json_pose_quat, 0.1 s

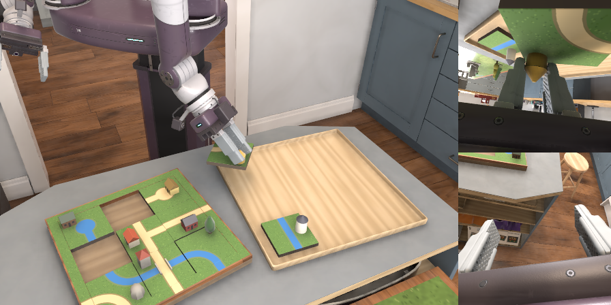R 288 -177 210, 70 51 -50, 71 -56 43, 94. L 295 397 118, 10 67 -73, -99 15 1, 25. Base. Camera 993 633 688, -74 -28 -61, -35 94 0
{"right": {"position": [0.288, -0.177, 0.210], "rotation": [0.025, -0.727, -0.470, -0.500], "gripper": 0.094}, "left": {"position": [0.295, 0.397, 0.118], "rotation": [0.275, -0.606, 0.707, 0.239], "gripper": 0.025}, "base": [0.000, 0.000, 0.000]}

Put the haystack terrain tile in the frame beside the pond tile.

{"right": {"rotation": [0.025, -0.726, -0.470, -0.501]}, "left": {"position": [0.316, 0.385, 0.118], "rotation": [0.292, -0.547, 0.755, 0.212], "gripper": 0.000}}
